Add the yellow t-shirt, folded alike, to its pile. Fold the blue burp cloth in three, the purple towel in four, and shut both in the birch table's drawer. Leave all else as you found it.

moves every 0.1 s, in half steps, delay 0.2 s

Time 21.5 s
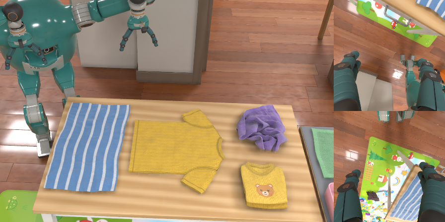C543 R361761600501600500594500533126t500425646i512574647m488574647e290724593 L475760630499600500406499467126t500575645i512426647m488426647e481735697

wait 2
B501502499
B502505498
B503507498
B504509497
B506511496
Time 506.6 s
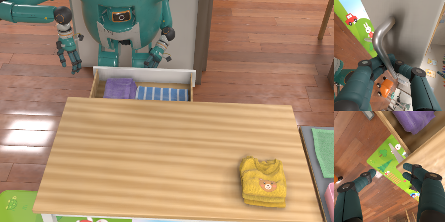C543 R401776613500599486574491433059t500461645i512538646m488538647e330724642 L480825666453555431469416455000t500507643i512503641m488501645e496758771

L501498479i500513493m500519488e515518495
L499498474t500478486e509524488
L498500471m500516489e507526488
L499498463e514534480
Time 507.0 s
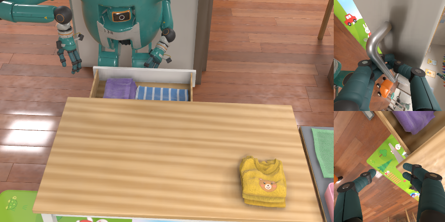C543 R401776613500599486574491433059t500461645i512538646m488538647e330724642 L481825663452555431469416455000t500505642i512503641m488503644e499761770

L498500459e510536478
L497500456e505540474
L498500454e512542473
L498498454t500481489i500512495m500514491e519542471
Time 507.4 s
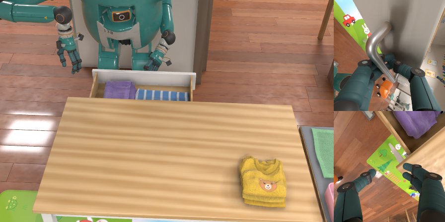C543 R401776613500599486574491433059t500461645i512538646m488538647e330724642 L480825657452555431469416455000t500504642i512502642m488503644e501767767

L499498452t500487492i500506497m500509494e514542469
L497500452t500493496i500502499m500507496e507542464
L497500452t500499499i500497502m500500499e503540463
L499500451t500505501i500493504m500496501e507542460
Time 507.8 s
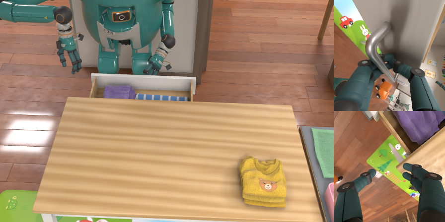C543 R401776613500599486574491433059t500461645i512538646m488538647e330724642 L480825648452555431469416455000t500504642i512502642m488502644e504775761

L498500448t500505502i500493505m500495502e507542458
L497502450i500493504e510540457
L497502450t500503501e508538456
L499502451m500499500e502536456
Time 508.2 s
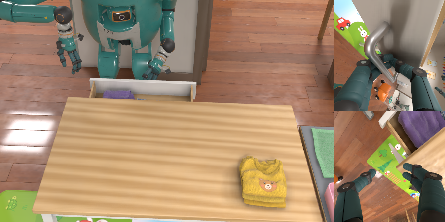C543 R401776613500599486574491433059t500461645i512538646m488538647e330724642 L480825639452554431469416455000t500509643i512500642m488498646e506783754

L499500451t500491496i500503500m500508496e504534455
L499502451t500480489i500512494m500517490e509532454
L499502452t500475485i500518491m500521488e504530455
L499500452e498528454
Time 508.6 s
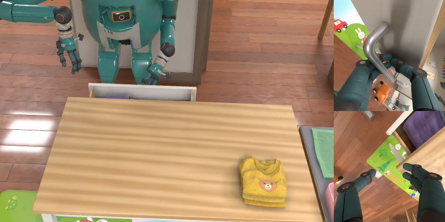C543 R401776613500599486574491433059t500461645i512538646m488538647e330724642 L479825630452555431469416455000t500507643i512498643m488499645e507790745

L499498452t500481488e495526456
L498496454e497522456
L497498456t500481488i500517491
L498498459
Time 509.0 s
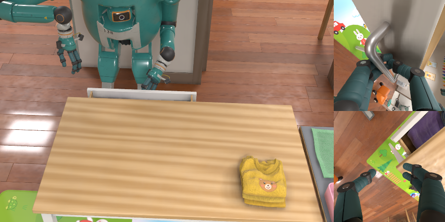C543 R401776613500599486574491433059t500461645i512538646m488538647e330724642 L479825621452555431469416455000t500502641i512499643m488502644e508795736

L498498459t500482488i500516491
L499498463t500487492i500512494m500512493
L498498465t500493496i500508497m500508496
L499498468t500499499i500503500m500503499
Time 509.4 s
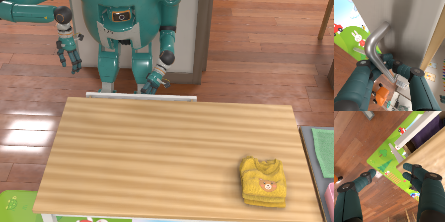C543 R401776613500599486574491433059t500461645i512538646m488538647e330724642 L478825614452555431469416455000t500502641i512499643m488502644e508799729

L499498470t500505501i500498502m500498501
L498498476t500508502i500495503m500495502
Lm500498502
Lm500499501
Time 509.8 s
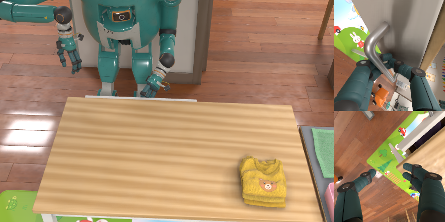C543 R401776613500599486574491433059t500461645i512538646m488538647e330724642 L478825608452555431469416455000t500506642i512498644m488500645e507801723

Lt500497499i500501500m500502498
Lt500485493i500510496m500512493
L500502489t500475485i500518490m500522487
L500500477t500477486i500518490
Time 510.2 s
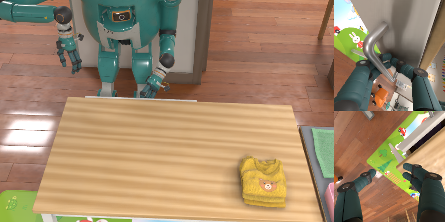C543 R401776613500599486574491433059t500461645i512538646m488538647e330724642 L478824608452555431469416455000t500509643i512497644m488499645e507801722

L499498468t500480488m500520489
L498498465i500517491
L499498470
L500496472m500519489
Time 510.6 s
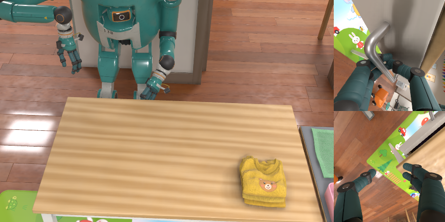C543 R401776613500599486574491433059t500461645i512538646m488538647e330724642 L478825604452555431469416455000t500501640i512499643m488502644e508802718

L498496476t500485491i500515493m500516491
L500498478t500491495i500511495m500512494
Lt500497498i500506498m500507497
L499498491t500502500i500501500m500502499
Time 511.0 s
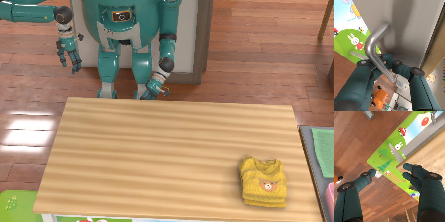C543 R401776613500599486574491433059t500461645i512538646m488538647e330724642 L478825600452555431469416455000t500502640i512499644m488502644e508804714

Lt500508502i500496502m500498501
L500500500500500500500t500507502i500495502m500497501
Lt500506502
Lt500505502m500498501
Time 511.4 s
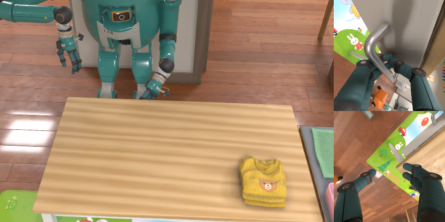C543 R401776613500599486574491433059t500461645i512538646m488538647e330724642 L478825599452555431469416455000t500506641i512498644m488501645e508804713

Li500499501m500496501
Lt500501501i500500501m500497501
L499500497t500488495i500510496m500507495
L500500494t500478488i500519490m500517489
L500500489t500477487i500520489m500519489
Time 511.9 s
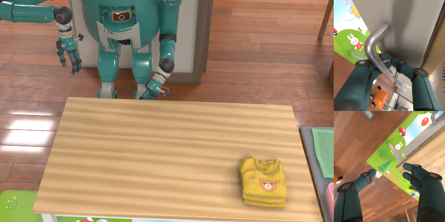C543 R401776613500599486574491433059t500461645i512538646m488538647e330724642 L478825599452555431469416455000t500511643i512494646m488497647e508804713

L499496485t500481489i500519489m500517490
L499494480t500484490i500520489m500518490
L499494480
L498494482t500484491
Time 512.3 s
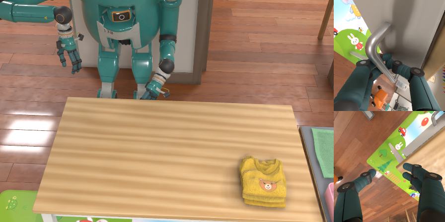C543 R401776613500599486574491433059t500461645i512538646m488538647e330724642 L478825598452555432469417454000t500500639i512497645m488501644e508804712

L500494483
L499496485t500487492i500517491m500515491
Lt500493495i500513494m500511494
L499496491t500498498i500508496m500506497
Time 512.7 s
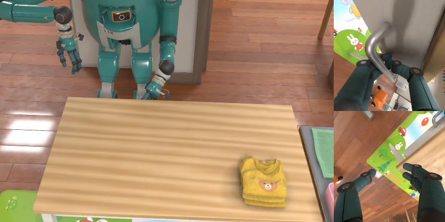C543 R401776613500599486574491433059t500461645i512538646m488538647e330724642 L478825596452556432469417454000t500499640i512497645m488501644e508804709

Lt500504501i500503499m500501500
Lt500510503i500498501m500496502
L500496496t500511503i500496501m500494502
L500498500t500518504i500487502m500483503
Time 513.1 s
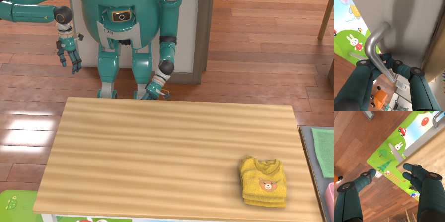C543 R401776613500599486574491433059t500461645i512538646m488538647e330724642 L478825595452555432469417454000t500502640i512496645m488500645e508805708

L500500504t500524504i500478502m500474503
L501500509t500522502i500476501m500473501
L500498506t500521502i500483500m500481500
L499498504t500518502m500491499
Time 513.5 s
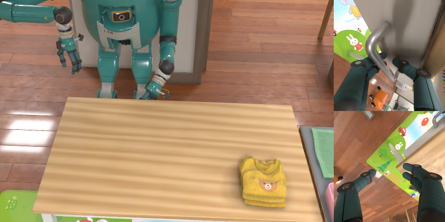C543 R401776613500599486574491433059t500461645i512538646m488538647e330724642 L478825596452555432469417454019t500518643i512482647m488482648e508804709

L499498502t500515502
L499496502t500513502i500499500
Lt500511503
L498498499
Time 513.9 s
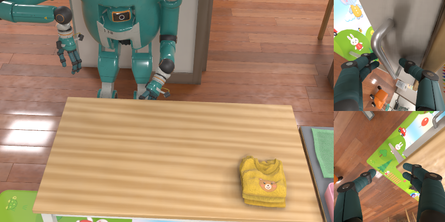C543 R401776613500599486574491433059t500461645i512538646m488538647e330724642 L478825598452555431469417455044t500531644i512470647m488469647e508804711

L499496502m500501500
L499496502t500507502m500501499
L499498502t500505501
L499498504t500503501
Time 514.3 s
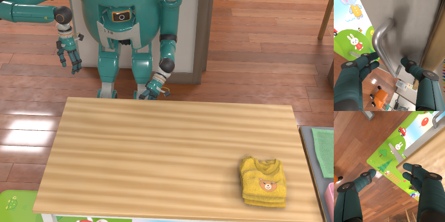C543 R401776613500599486574491433059t500461645i512538646m488538647e330724642 L478825599452555431469416455048t500535646i512470647m488470647e508804712

L500496504
L500498504t500499500
L500500504t500494499
L501500503
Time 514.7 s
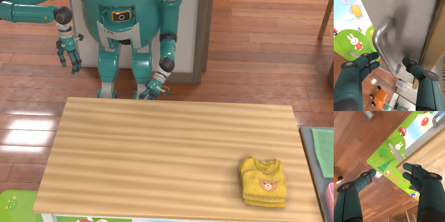C543 R401776613500599486574491433059t500461645i512538646m488538647e330724642 L478824600452555431469416455051t500538647i512470647m488471646e508804713

Lt500495499
hold
hold
L502492505t500507500i500492500m500491501
L505486508
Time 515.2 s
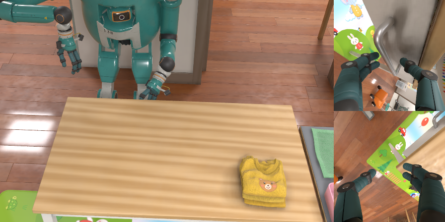C543 R401776613500599486574491433059t500461645i512538646m488538647e330724642 L478824600452555431469416455045t500532646i512470647m488470646e508804714

L508484514m500493500
L509484516
L513486518i500499500
L514488520m500499500
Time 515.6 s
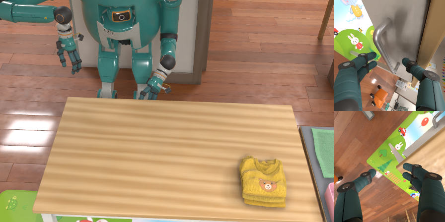C543 R401776613500599486574491433059t500461645i512538646m488538647e330724642 L479822602452555431469416455058t500538646i512463647m488463647e509803715

L517490523
L519492524
L520492527
L524494533
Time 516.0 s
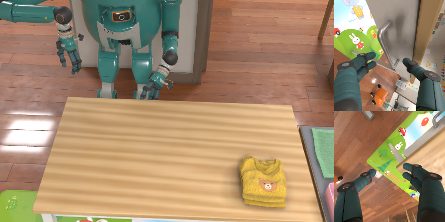C543 R401776613500599486574491433059t500461645i512538646m488538647e330724642 L482819606452555431469416455060t500539646i512462647m488462647e511802719

L528496538
L532496540e515482544
L532496540
L532498540
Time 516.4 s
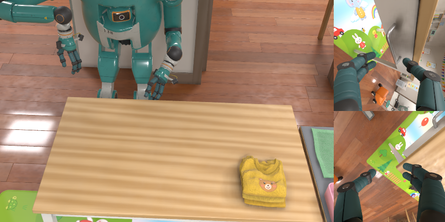C543 R401776613500599486574491433059t500461645i512538646m488538647e330724642 L488817614452555431469416455060t500539646i512462647m488462647e515800727

L529500537
L528500534
L527502531
L527504531
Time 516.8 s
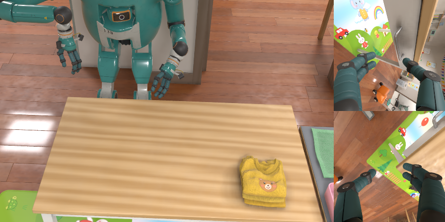C543 R401776613500599486574491433059t500461645i512538646m488538647e330724642 L495817622452555431469416455060t500539646i512462647m488462647e519795736

L525502531
L524504528
L524506528
L522506526
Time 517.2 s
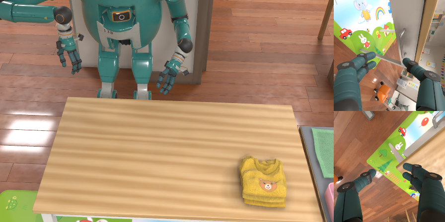C543 R401776613500599486574491433059t500461645i512538646m488538647e330724642 L501817629452555431469416455060t500539646i512462647m488462647e523790743

L513504516
hold
hold
hold
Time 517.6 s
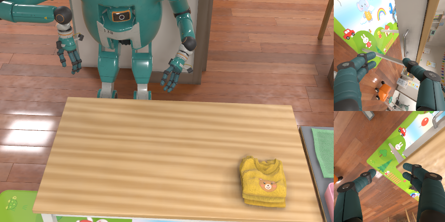C543 R401776613500599486574491433059t500461645i512538646m488538647e330724642 L505818634452555431469416455060t500539646i512462647m488462647e526785748

hold
hold
hold
hold
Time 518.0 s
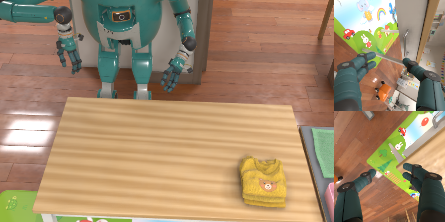C543 R401776613500599486574491433059t500461645i512538646m488538647e330724642 L505818634452555431469416455060t500539646i512462647m488462647e526785748

hold
hold
hold
hold
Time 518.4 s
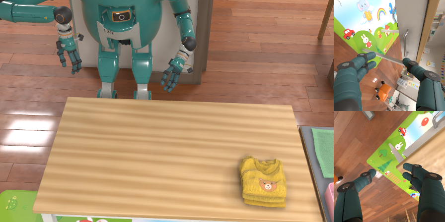C543 R401776613500599486574491433059t500461645i512538646m488538647e330724642 L505818634452555431469416455060t500539646i512462647m488462647e526785748

done
